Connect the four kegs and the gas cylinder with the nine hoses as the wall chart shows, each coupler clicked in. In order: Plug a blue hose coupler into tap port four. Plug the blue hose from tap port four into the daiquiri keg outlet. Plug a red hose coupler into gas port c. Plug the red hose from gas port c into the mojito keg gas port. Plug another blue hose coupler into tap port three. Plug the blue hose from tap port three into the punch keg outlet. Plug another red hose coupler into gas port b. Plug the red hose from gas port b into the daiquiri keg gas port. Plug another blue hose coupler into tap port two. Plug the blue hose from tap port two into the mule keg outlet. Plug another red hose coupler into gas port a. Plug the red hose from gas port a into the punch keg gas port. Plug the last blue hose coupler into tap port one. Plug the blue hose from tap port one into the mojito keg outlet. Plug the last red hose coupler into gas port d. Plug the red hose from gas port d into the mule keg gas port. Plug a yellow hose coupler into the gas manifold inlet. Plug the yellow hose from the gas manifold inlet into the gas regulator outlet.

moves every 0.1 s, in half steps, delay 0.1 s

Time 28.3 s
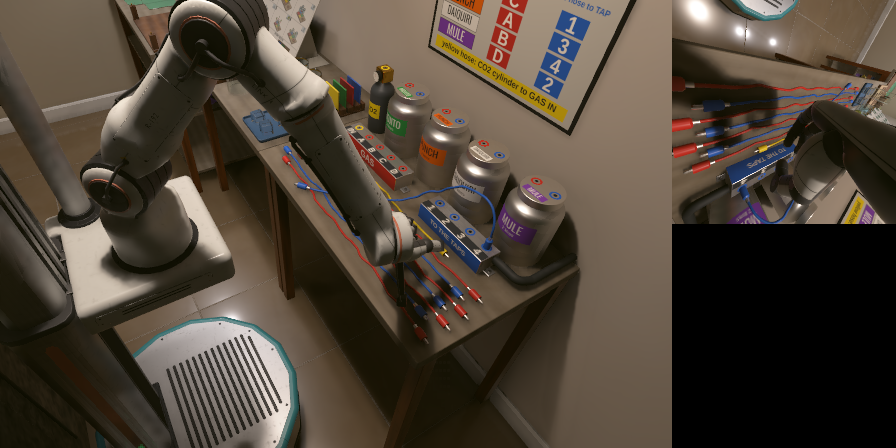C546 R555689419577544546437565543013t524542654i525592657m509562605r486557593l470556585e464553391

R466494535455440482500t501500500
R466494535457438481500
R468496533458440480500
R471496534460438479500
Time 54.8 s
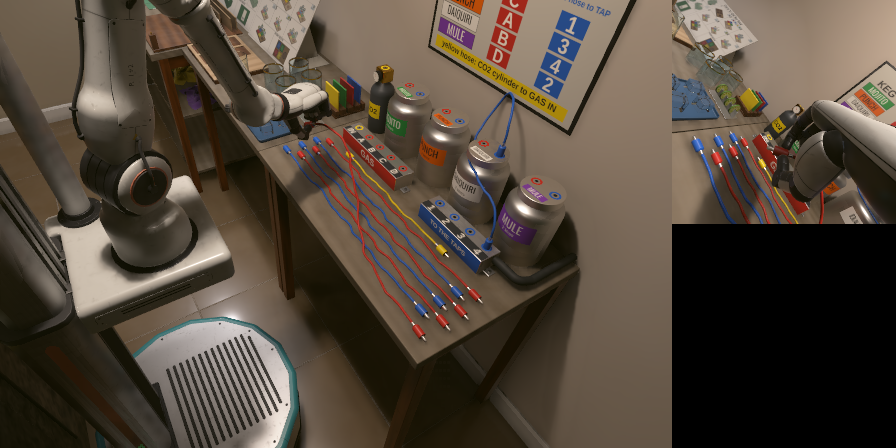C546 R494670510543587525536458583001t524550653i526581656m509564589r485561580l469559573e428539420

R590478471476494450500
R592486474471494451500
R596496482470496453500
R597508499470494453500
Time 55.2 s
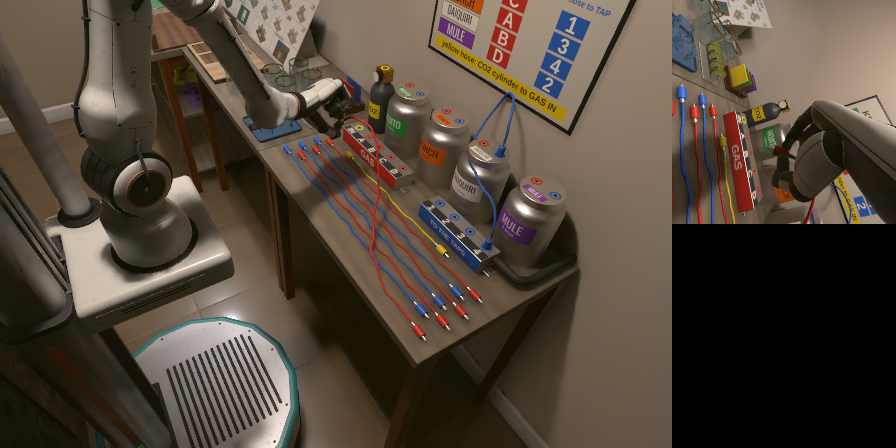C546 R515665504570570513517466592001t524550654i526581656m509564589r485561580l469559573e434542424

R602520518468492454500
R603530538466492455500
R598536552468492457500
R577534554477492465500
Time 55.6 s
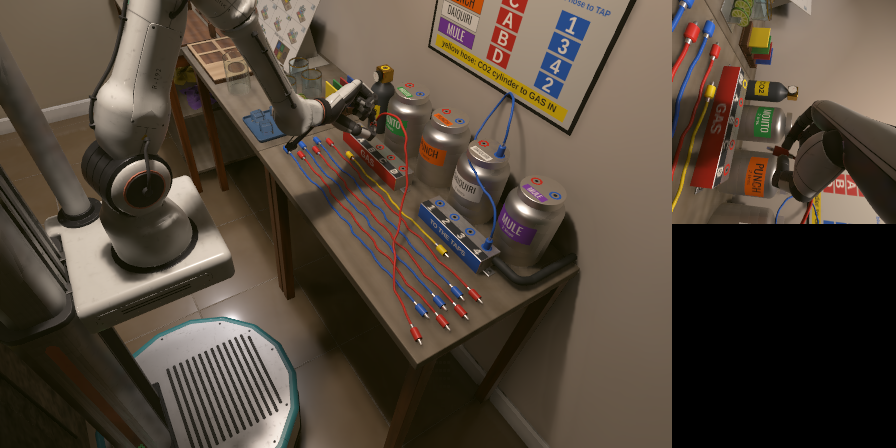C546 R539669509589545503503486599001t524550654i526581656m509564589r485561580l469559573e449553438

R556526545484492474500
R528514526493494485500
hold
hold
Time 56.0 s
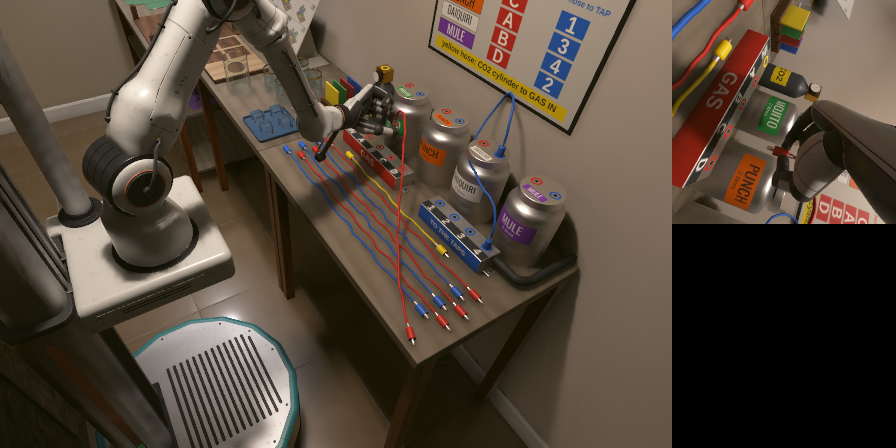C546 R550673517595530503498497600001t524550654i526581656m509564589r485561580l469559573e455561444

Rt502512495i503487493r500501499l500500499
Rt501507498i502492496m500501498r500501498l500501499
Rt501506498i502493496m500501499
Ri501493496l501500500
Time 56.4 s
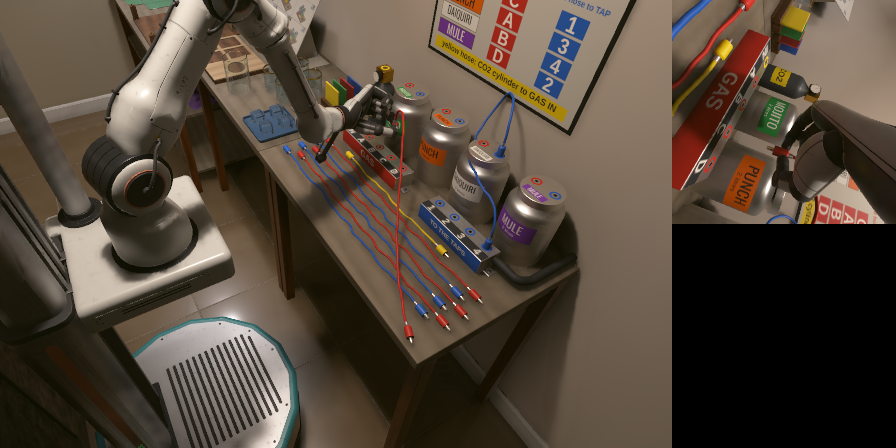C546 R550673517595530503498496600002t525549654i526581656m509564588r486562579l468560572e455561444

Rr500500501
hold
R499502498
R499530498500500503500
